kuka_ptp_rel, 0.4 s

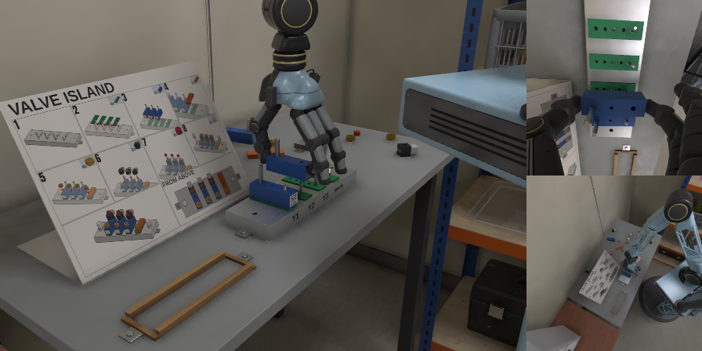R joints -14 35 28 133 -45 23 -128, 420 285 103, -1 -1 -100, -88 -48 1, 86, tips 0 -57 176, 30 95 176, 0 53 178, -30 95 176. Torso joints 549. Base. Camera -406 702 460, 84 -37 -39, -40 -91 -1

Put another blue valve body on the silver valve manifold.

PTP_REL {A1 -1.33, A2 1.12, A3 -1.62, A4 -0.21, A5 -1.42, A6 -1.14, A7 1.27}
GRIP(71.3)
